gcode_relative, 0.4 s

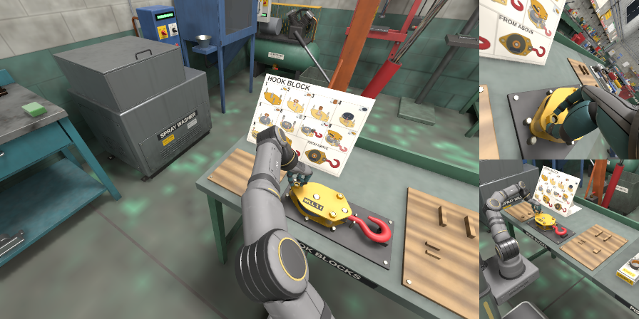R 470 269 67, 0 0 -100, 47 -88 0, 9, tips 12 25 104, 14 55 106, 6 38 52. Base. Camera 9 204 589, 61 38 -70, 53 -85 0

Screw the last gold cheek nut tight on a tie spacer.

G91 G1 X0.4 Y-0.9 Z2.4 A0.3 B0.2 C34.8 S16.0
M100 (thumb) -0.1 -4.1 0.0
M100 (index) -1.2 4.4 -1.0
M100 (middle) 0.0 -1.0 5.2
